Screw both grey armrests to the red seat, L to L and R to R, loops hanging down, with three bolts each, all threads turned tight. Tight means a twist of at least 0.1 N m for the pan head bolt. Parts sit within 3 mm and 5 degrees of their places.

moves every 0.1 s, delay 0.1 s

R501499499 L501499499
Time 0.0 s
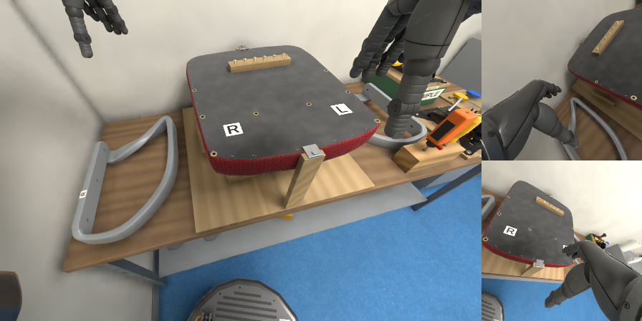C551 R540525299500600500511500599096t515488623i521606624m504606625r487607622l472604602e612497257 L435527353500600500489500401096t515512623i521394624m504394625r487393622l472396602e392537295 E506544

B501498500
B505493498
L501498499 B510486496
R504500500 B515478495
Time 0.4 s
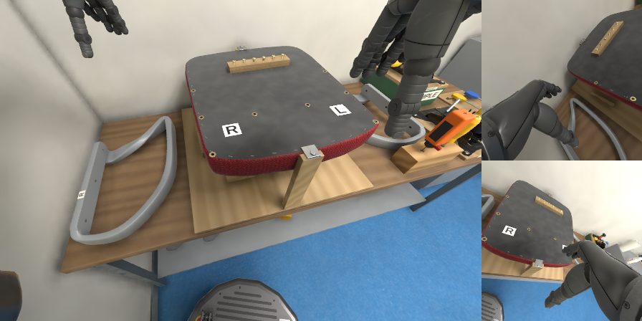C551 R540525299500600500511500599096t515488623i521606624m504606625r487607622l472604602e612497257 L435527353501600500489500401096t515512623i521394624m504394625r487393622l472396602e393537296 E506544

L505499501 B519471494
B523464492
B527459490
L501499500 B530455489
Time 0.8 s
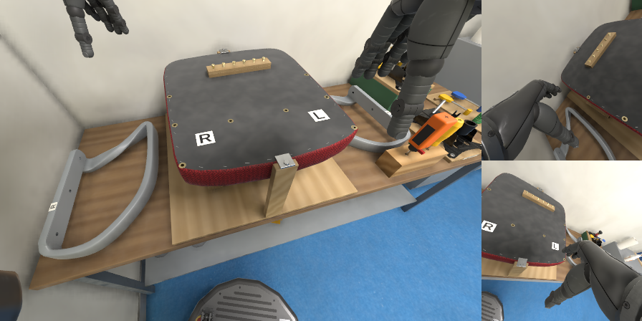C551 R540525299500600500511500599096t515488623i521606624m504606625r487607622l472604602e610498256 L435527353500600500489500401096t515512623i521394624m504394625r487393622l472396602e390537294 E506544

B533451488
B535447487
B536444487
B538441486
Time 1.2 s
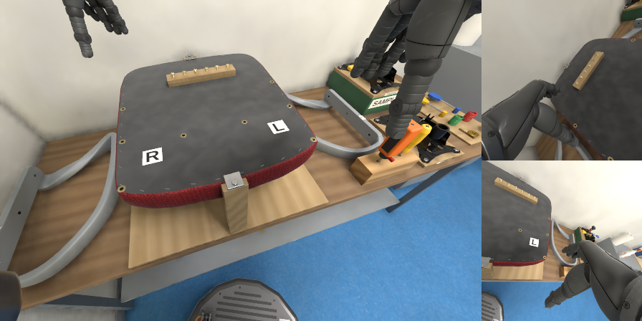C551 R540525299500600500511500599096t515488623i521606624m504606625r487607622l472604602e609497256 L435527353500600500489500401096t515512623i521394624m504394625r487393622l472396602e389537293 E506544

B538442486
B539442486
B538442486
B537443487
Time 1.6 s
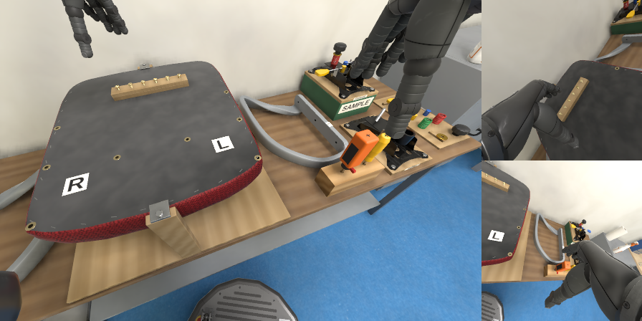C551 R540525299500600500511500599096t515488623i521606624m504606625r487607622l472604602e608497255 L435527353500600500489500401096t515512623i521394624m504394625r487393622l472396602e388537293 E506544

B535447487
B532451488
B530455489
B527460491
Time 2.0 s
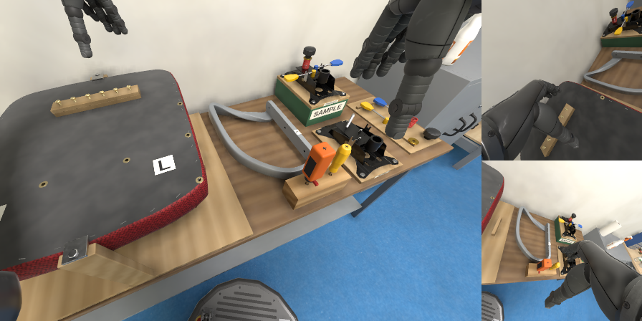C551 R540525299500600500511500599096t515488623i521606624m504606625r487607622l472604602e608497255 L435527353500600500489500401096t515512623i521394624m504394625r487393622l472396602e389537293 E506544

B522467492
B518473493
B514479495
B509486497
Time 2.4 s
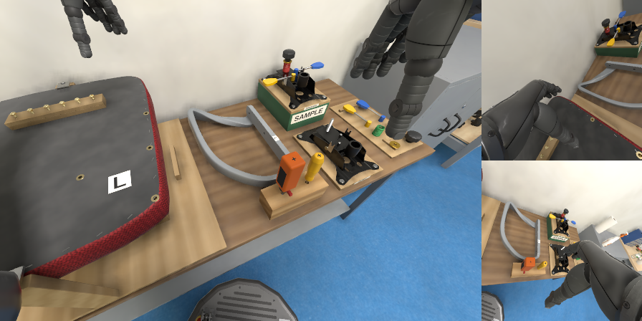C551 R540525299500600500511500599096t515488623i521606624m504606625r487607622l472604602e610497256 L435527352500600500489500401096t515512623i521394624m504394625r487393622l472396602e390537294 E506544

B504494499
hold
hold
hold
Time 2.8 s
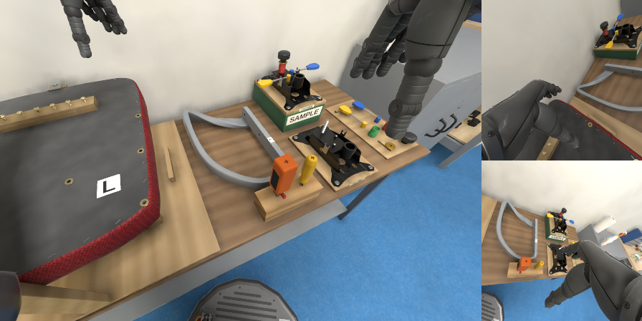C551 R540525299500600500511500599096t515488623i521606624m504606625r487607622l472604602e611497257 L434527352500600500489500401096t515512623i521394624m504394625r487393622l472396602e392537295 E506544

hold
hold
hold
hold
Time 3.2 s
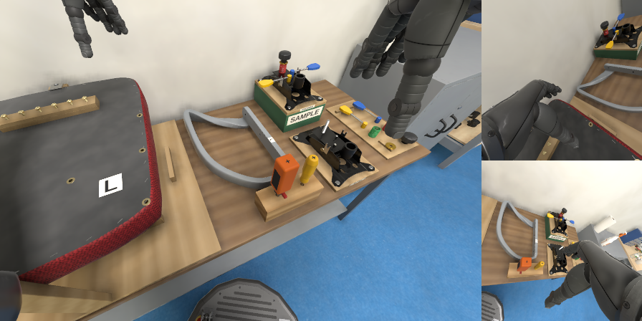C551 R540525299500600500511500599096t515488623i521606624m504606625r487607622l472604602e612497257 L435527353500600500489500401096t515512623i521394624m504394625r487393622l472396602e392537295 E506544

hold
R500498498 L500498498
R500494498e500500505 L500493498e502497501
R501487498e499498509 L501486498e505492501
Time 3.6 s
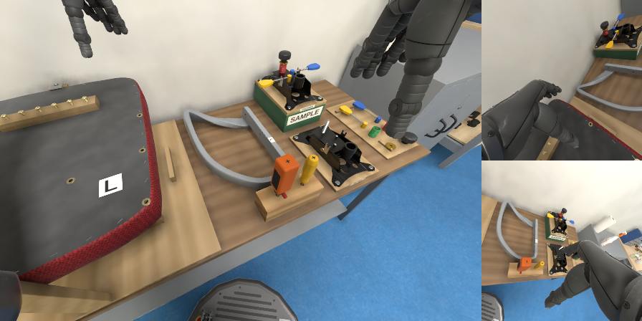C551 R540525299500600500511500599096t515488623i521606624m504606625r487607622l472604602e612497257 L435527353500600500489500401096t515512623i521394624m504394625r487393622l472396602e392537296 E506544

R501481497501500500500e499493509 L501479497501500500500e506486500
R500476497e498488507 L500476497e506482499
R500472497e496486507 L500471498e508478500
R500474499e497485505 L501474499e507478500
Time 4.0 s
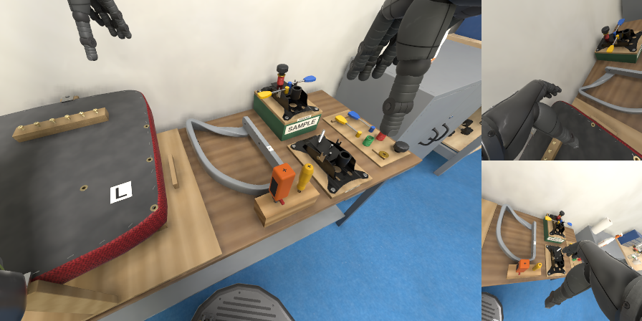C549 R540524302500600501511499599096t515488623i521606624m504606625r487607622l472604602e611503264 L435526356500600501489501401096t515512623i521394624m504394625r487393622l472396602e395540300 E506544

R501478500e498485503 L501478499e504480498
R501480500e498485502 L501480500e503481498
R501480499e499485502 L501480500e503481498
R500479499e498484502 L501478499e504480498
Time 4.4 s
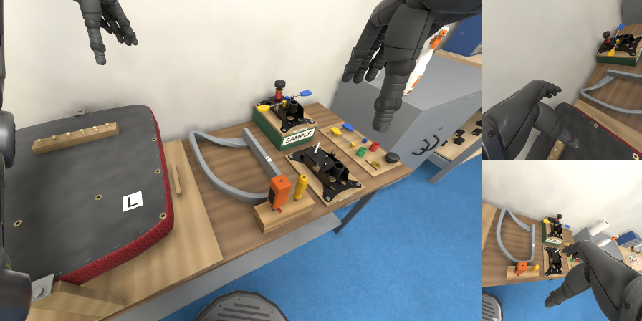C547 R541525307500600500512500599096t515488623i521606624m504606625r487607622l472604602e611506269 L436527360500600501489501401096t515512623i521394624m504394625r487393622l472396602e398541303 E506544

R500479499e498484502 L500479499e503481498
R501480499e498485502 L500480499e503482499
R501480499e499485503 L501480499e504482499
R500479500e498484504 L501478499e504480500
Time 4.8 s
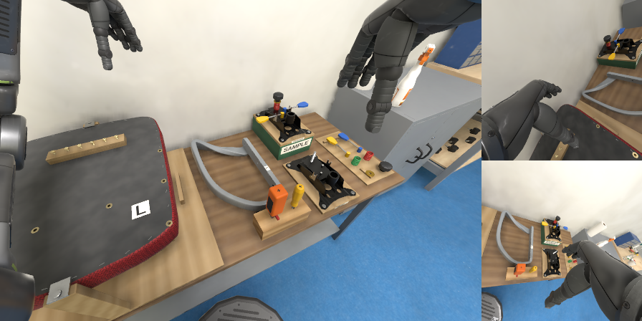C546 R541526310500600500512500599096t515488623i521606624m504606625r487607622l472604602e610509273 L436528364500600501489501401096t515512623i521394624m504394625r487393622l472396602e400542306 E506544

R500478500e498484504 L501478500e504479500
R501479499e498486505 L501479500e504481500
R501481499499500500500e498488506 L501482499e504483501
R501485499e499490506 L500485499e503487500
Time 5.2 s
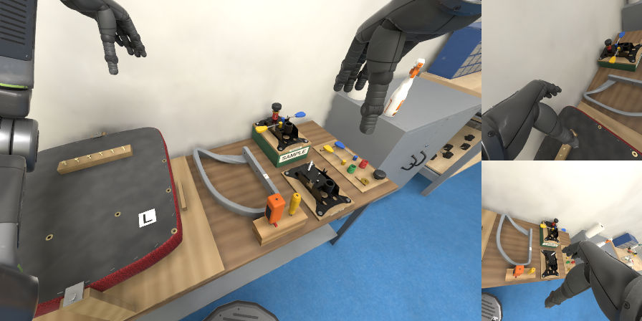C545 R541527312500600500512500599096t515488623i521606624m504606625r487607622l472604602e610513277 L436529366500600501489501401096t515512623i521394624m504394625r487393622l472396602e402544308 E506544

R501492499e499496506 L500491499499500500500e503493501
Re499502505 Le503498502
L501499498500500500500
hold
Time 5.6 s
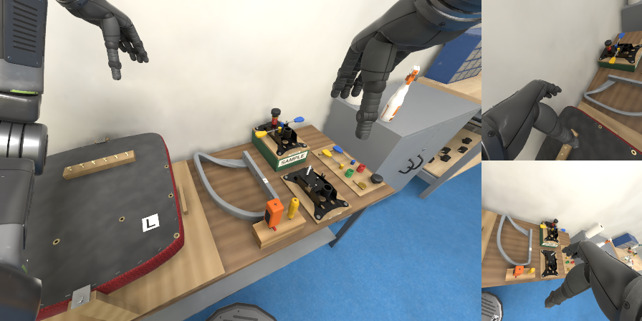C544 R542530313500600499511501599096t515488623i521606624m504606625r487607622l472604602e609515280 L436531367500600500489500401096t515512623i521394624m504394625r487393622l472396602e403545309 E506544

hold
hold
E495503
E482510
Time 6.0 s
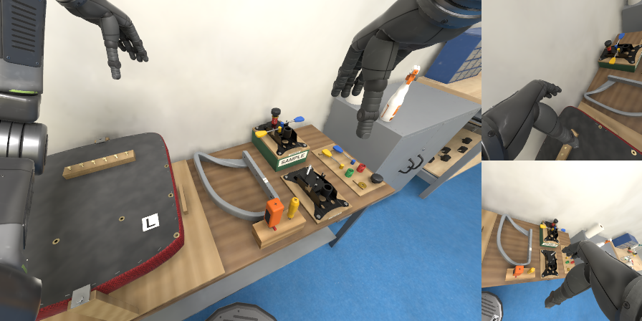C544 R542529313500600500511500599096t515488623i521606624m504606625r487607622l472604602e609515280 L436531367500600500489500401096t515512623i521394624m504394625r487393622l472396602e403545309 E506544

E472517
R500499499 E474516
hold
hold
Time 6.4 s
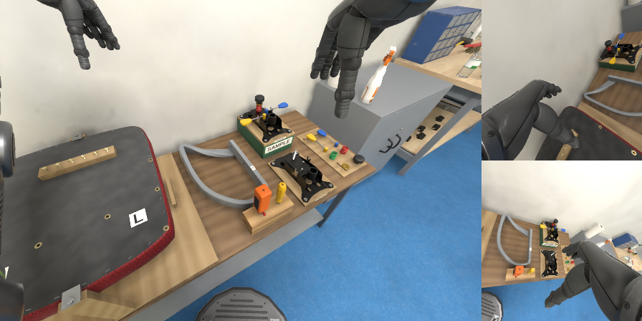C548 R533528318500600499502501600096t515488623i521606624m504606625r487607622l472604602e603514292 L423530361500600500499500400096t515512623i521394624m504394625r487393622l472396602e395544300 E501548

hold
hold
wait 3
Re504494494
Re508485485
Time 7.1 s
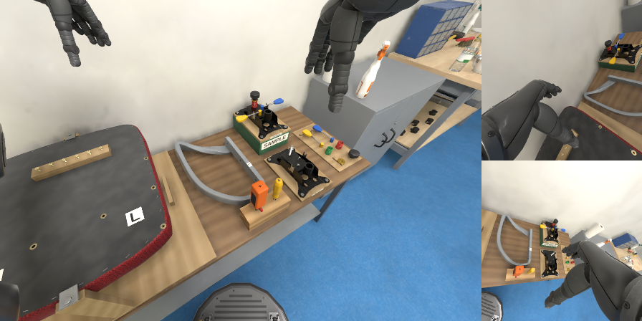C548 R532528318500600499500501600096t515488623i521606624m504606625r487607622l472604602e602514294 L421529360500600500500500400096t515512623i521394624m504394625r487393622l472396602e394544298 E500548

Re509479479
Re508479478
Re507479477
Re505479477
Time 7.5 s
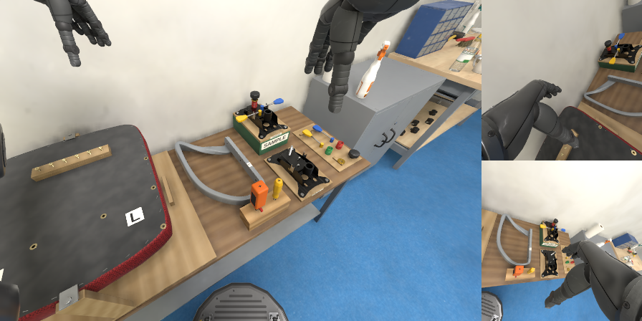C548 R532528318500600499500501600096t515488623i521606624m504606625r487607622l472604602e606506286 L421530360500600500500500400096t515512623i521394624m504394625r487393622l472396602e394544298 E500548

Re504479477
Re502480477
Re501485482
hold
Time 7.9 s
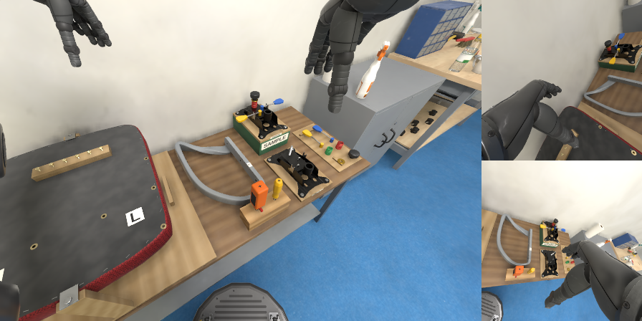C548 R532528318500600499500501600096t515488623i521606624m504606625r487607622l472604602e607498276 L421530360500600500500500400096t515512623i521394624m504394625r487393622l472396602e394544299 E500548

hold
hold
hold
Le493494495
Le489488490
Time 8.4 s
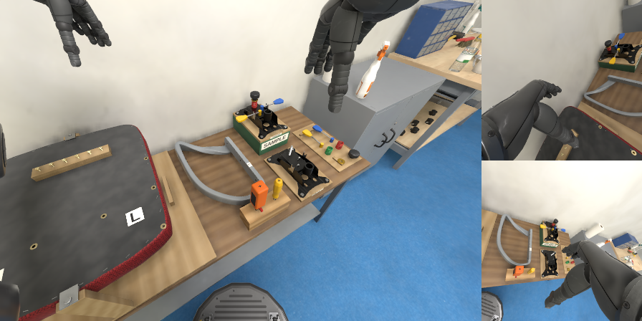C548 R532528318500600499500501600096t515488623i521606624m504606625r487607622l472604602e607496274 L421530360500600500500500400096t515512623i521394624m504394625r487393622l472396602e394544299 E500548

Re500499500 Le487486488
Le489487489
Le491491490
hold
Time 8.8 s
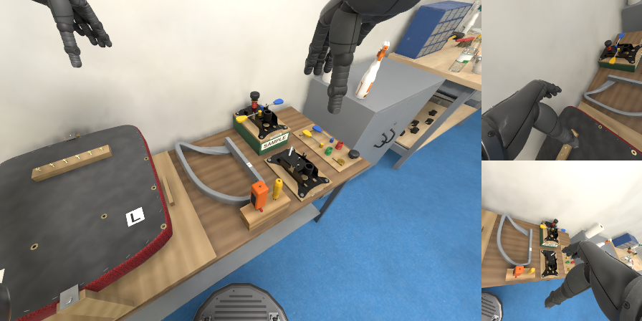C548 R532528318500600499500501600096t515488623i521606624m504606625r487607622l472604602e607496275 L421530360500600500500500400096t515512623i521394624m504394625r487393622l472396602e390539294 E500548

hold
hold
hold
R501501500 Lr500501500
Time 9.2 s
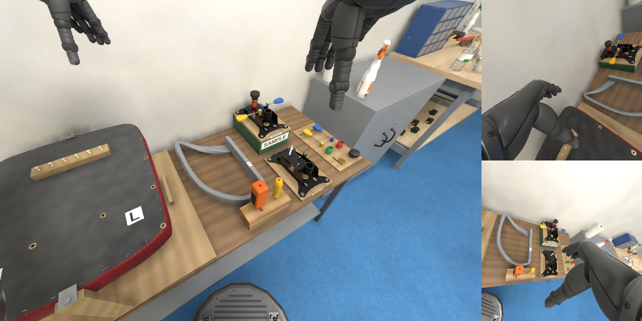C548 R532527318500600500500500600096t515488623i521606624m504606625r487607622l472604602e607496274 L421529360500600500500500400096t515512623i521394624m504394625r487393622l472396602e389537293 E500548

R499509506500504502500t500506501i500494501m500494500r500494500l500496502 L502501496500504500500t500494501i500506501m500506500r500506500l500504502
R496518513500509504500t500511501i500489501m500488500r500488500l500491504 L505503493500508500500t500489501i500511501m500512500r500512500l500509504e495501496
R494528521501513506500t500511501i500488501m500488500r500488500 L507505491500511500500t500492501i500512501m500512500r500512500e490501490
R492534527501516508500t500512500i500488500m500488500r500488500 L508506489500513500500t500494500i500505500m500505500r500505500
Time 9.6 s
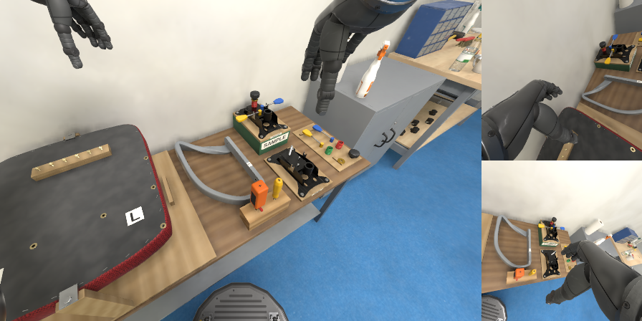C548 R530533323496600500509501600087t515496624i521597626m504598625r488598622l472598605e606497276 L422531358500600500493500400086t515504624i521403626m504402625r488402622l472402605e387539292 E500548

R492539528500517508500t500512500i500489500m500488500r500488500l501495503 L508508488500514500500t500499500i500499500r500504500l500503502
R491537528501517508500t500512500i500489500m500488500r500488500l501491503 L510506488500515500500t500490501i500504500m500502500
R492538528501517508500t500505500i500499500m500499500r500494500l501490503e487509521 L509507488500515500500t500498500i500502500r500502500
R492537527501517508500t501515499i500493500m500497500r500496500l500491501e486509520 L509506488500514500500t500492501i500504501
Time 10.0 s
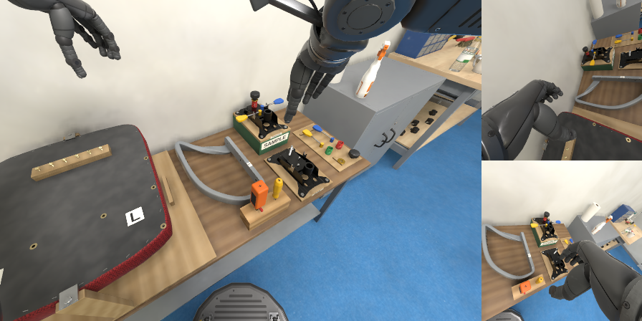C548 R526549335485599503532502595059t515510624i521583626m504584625r488584622l473590609e602501285 L426534354500600500472500404076t515498625i521407626m504406625r488407622l472406607e384540289 E500548

R492537527501517509500t500503500i500497500m500497500e484513522 L509506487500514500500t501482500i500508501m500505500
R492537527501517509500t500507500i500495500e484516522 L509507487500514500500t500497500i500502500m500501500
R492537527501517508500t499496500i500500499 L509507488500514499500t500493500i500505500m500503500
R492538527501517508500i500501500 L510506488500515499500t499512499i500495499m500498500
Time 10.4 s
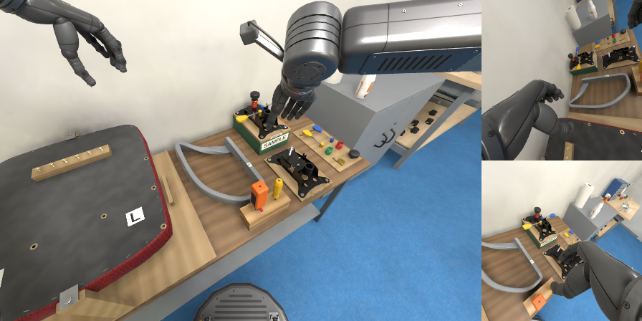C548 R522566347474596508554507584049t515517624i521580626m504581625r488581622l473583609e595506294 L429538349500600500452500412061t516488625i521413626m504410625r488407622l472406608e382544287 E500548

R492537527501517508500i500501500 L510506488500515500500
R492537527501517508500 L510506488500514500500
R492539527501516508500e479523519 L510507487499514500500
R492541527501515508500e478525518 L509507487499515500500
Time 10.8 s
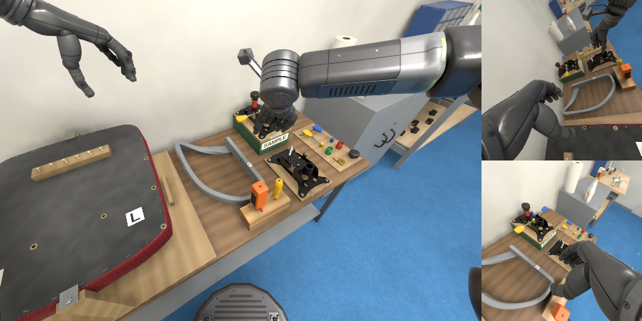C548 R518582360466593516572514568052t515513624i521581625m504581625r488581622l473583609e587516303 L433541344500600500435500424074t515497624i521409625m504408625r488407622l472406608e382547286 E500548

R492543525500512506500e479529517 L509507488500515500500
R493546523500509504500e478531516 L509506488500514500500
R494548521501505502500e480531513 L510507488500514500500
R494549519501502501500e480532511 L510507488500514500500
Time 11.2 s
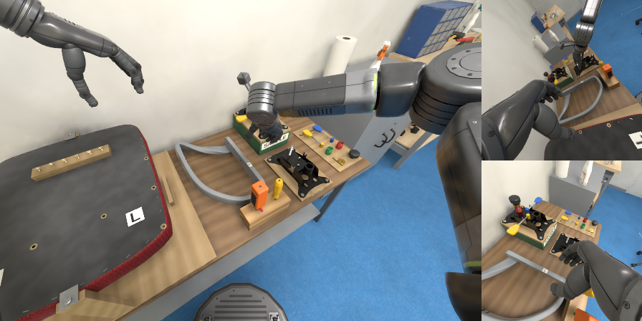C548 R514601371463590522581520555052t515513624i521581625m504581625r488581622l473583609e579527310 L437544339500600500420500440074t515498624i521409625m504408625r488407622l472406608e381550285 E500548

R494550517e481534509 L510507487500515500500
R495548517e482539507 L510506487500515500500
R495549517e484546504 L510506488500514500500
R495549516e481545502 L509507488500514500500
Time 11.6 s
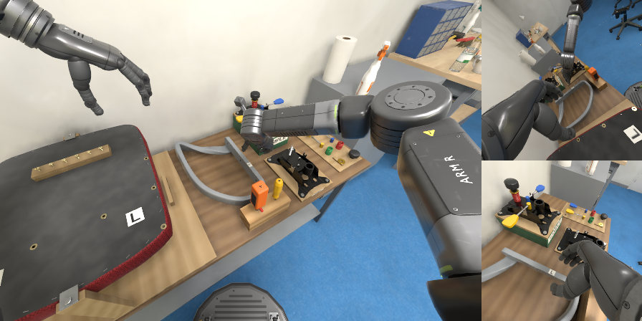C548 R511623379462590523581520555052t515513624i521581625m504581625r488581622l473583609e571542314 L440547335500600500409500459074t515498624i521409625m504408625r488407622l472406608e382552285 E500548

R496538514e480530500 L508504490500511500500
R497528510 L506503492500508500500
R499514504 L504501495500505500500
hold
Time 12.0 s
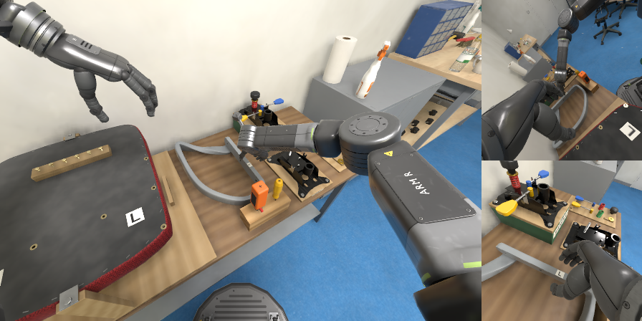C548 R509639384462590523581520555052t515513624i521581625m504581625r488581622l472583609e563557315 L443550331500600500404500473074t515498624i521409625m504408625r488407622l472406608e382554286 E500548

hold
hold
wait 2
R501498499
R501497499 L502498498
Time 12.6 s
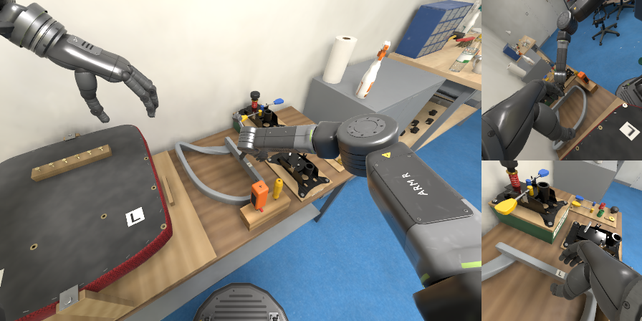C548 R509639385462590523581520555052t515513624i521581625m504581625r488581622l472583609e562558315 L443550331500600500404500473074t515498624i521409625m504408625r488407622l472406608e383554286 E500548

hold
hold
hold
R501506501500500501500
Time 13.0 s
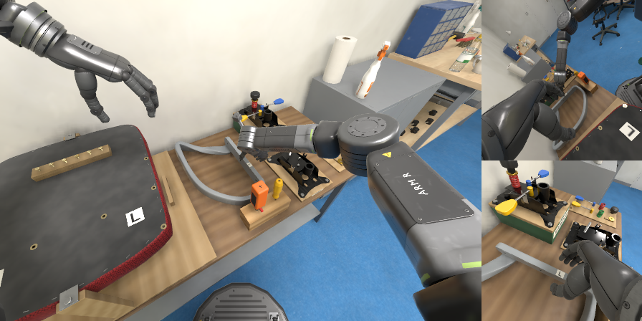C548 R509638385462590523581520555052t515513624i521581625m504581625r488581622l472583609e563557315 L443550331500600500404500473074t515498624i521409625m504408625r488407622l472406608e383554286 E500548

R500514502
R500519503
R500520503
R500519503
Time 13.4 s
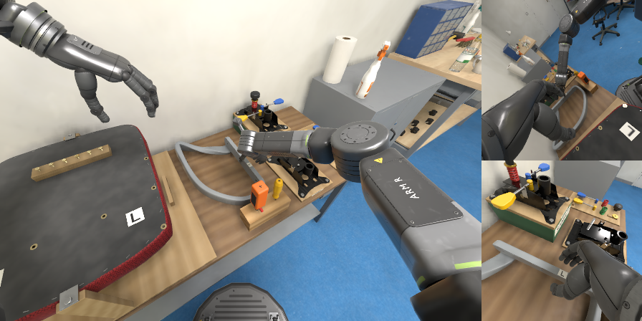C548 R509645386462590523581521555052t515513624i521581625m504581625r488581622l472583609e561561314 L443550331500600500404500473074t515498624i521409625m504408625r488407622l472406608e383554286 E500548

R500519503
R501519503
R500518503
R500514502
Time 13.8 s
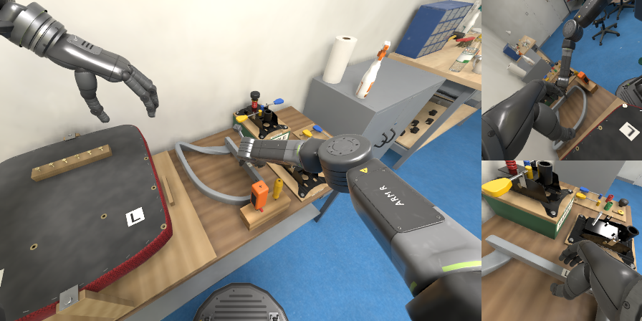C548 R509653388462590523581521555052t515513624i521581625m504581625r488581622l472583609e556568313 L443550331500600500404500473074t515498624i521409625m504408625r488407622l472406608e383554286 E500548

R500510501
R501505500
hold
hold
